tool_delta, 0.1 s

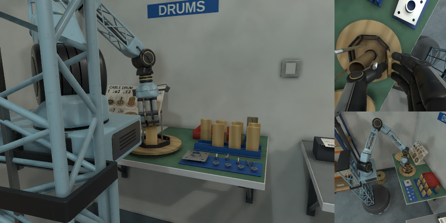R -77 260 1068, 10 99 -8, -3 -8 -100, 9, tips 0 -20 175, 30 11 178, 0 12 178, -30 11 178. Base. Camera 1231, 0 20 98, 100 1 0

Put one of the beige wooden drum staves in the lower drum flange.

R500500501500500500518t500490500i500512500m500512500r500513500 B500500500
